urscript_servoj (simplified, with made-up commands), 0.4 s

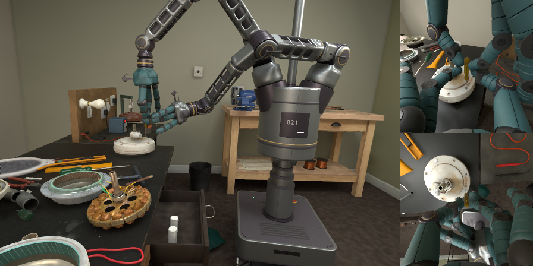R joints 20 37 -62 100 37 45 81, 309 -799 330, 0 0 -100, -100 -9 1, 10, tips 0 -20 230, 37 125 232, 0 18 234, -37 126 231. L joints -57 101 28 79 11 -64 47, 305 -792 293, 50 -84 -22, -86 -51 -1, 22, tips 0 26 231, 37 -160 211, 0 -24 234, -37 -164 206. Torso joints 156. Camera 1490 -344 496, -97 -13 -21, -14 99 4
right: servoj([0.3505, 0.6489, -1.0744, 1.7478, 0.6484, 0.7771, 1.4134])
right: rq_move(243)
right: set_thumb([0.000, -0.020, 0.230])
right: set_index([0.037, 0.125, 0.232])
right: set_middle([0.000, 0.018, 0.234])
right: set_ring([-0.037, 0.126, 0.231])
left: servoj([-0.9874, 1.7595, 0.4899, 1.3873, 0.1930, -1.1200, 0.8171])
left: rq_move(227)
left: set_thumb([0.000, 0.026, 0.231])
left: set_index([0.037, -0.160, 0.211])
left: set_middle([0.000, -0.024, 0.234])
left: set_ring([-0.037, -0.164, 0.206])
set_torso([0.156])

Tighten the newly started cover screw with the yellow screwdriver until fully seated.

right: servoj([0.3507, 0.6517, -1.0735, 1.7478, 0.6539, 0.7752, 1.4209])
right: rq_move(255)
right: set_thumb([0.000, -0.011, 0.227])
right: set_middle([0.000, 0.001, 0.227])
right: set_ring([-0.037, 0.124, 0.232])
left: servoj([-0.9898, 1.7606, 0.4912, 1.3850, 0.1981, -1.1217, 0.8140])
left: rq_move(237)
left: set_thumb([0.000, 0.025, 0.232])
left: set_index([0.037, -0.164, 0.207])
left: set_middle([0.000, -0.017, 0.234])
left: set_ring([-0.037, -0.163, 0.207])
